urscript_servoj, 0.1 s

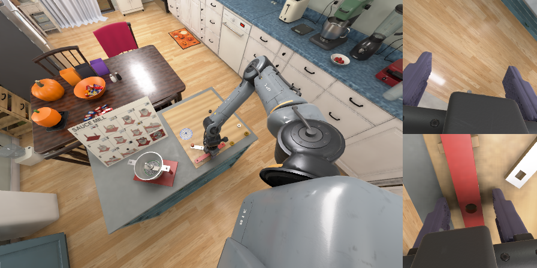R joints 68 65 -122 115 -43 -28 70, 266 -334 917, 0 1 -100, 87 -50 -1, 56. L joints -17 127 24 123 -72 31 141, 386 370 1331, 0 0 -100, 0 -100 0, 94. Torso joints 708. Base. Head -63 63. Camera 189 -56 1741, 21 -40 -89, -89 -45 0
servoj([1.1824, 1.1370, -2.1316, 2.0047, -0.7491, -0.4866, 1.2174]) # right
rq_move(102) # right
servoj([-0.2938, 2.2184, 0.4205, 2.1408, -1.2495, 0.5366, 2.4646]) # left
rq_move(0) # left
set_torso([0.708])
set_base([0.000, 0.000, 0.0000])
set_head([-1.1009, 1.1007])

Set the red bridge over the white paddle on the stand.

servoj([1.1771, 1.1331, -2.1318, 1.9981, -0.7409, -0.4872, 1.2142]) # right
set_head([-1.0991, 1.1003])
